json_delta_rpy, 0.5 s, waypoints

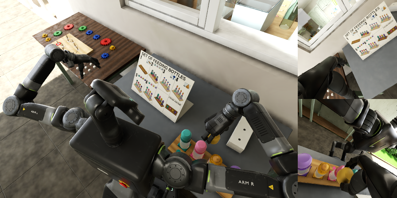R 244 -306 246, 1 1 -100, -81 58 -1, 42, tips 15 18 124, 24 75 125, 5 74 125, -10 42 56, -22 42 51. L 329 433 294, 0 -1 -100, -94 34 0, 96, tips 15 12 123, 21 -106 124, 4 -106 125, -13 -107 122, -28 -104 102. Base. Camera -123 -254 974, 49 33 -81, 45 -89 -10

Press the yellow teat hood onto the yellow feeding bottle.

{"right": {"position": {"x": -58.1, "y": -46.7, "z": -52.4}, "rotation": {"roll": -0.3, "pitch": 0.6, "yaw": 0.0}, "grip": 0.28, "thumb": {"thumb_x": 3.1, "thumb_y": 33.5, "thumb_z": -10.1}, "index": {"index_x": -2.1, "index_y": -17.5, "index_z": -4.0}, "middle": {"middle_x": 0.1, "middle_y": -17.3, "middle_z": -5.8}, "ring": {"ring_x": -0.1, "ring_y": 0.2, "ring_z": -0.1}, "little": {"little_x": 0.3, "little_y": 0.0, "little_z": -0.1}}, "left": {"position": {"x": -0.8, "y": -0.3, "z": 0.2}, "rotation": {"roll": 0.1, "pitch": 0.0, "yaw": 0.0}}, "base": {"forward": 0.1, "left": 0.0, "turn_left": 0.0}}
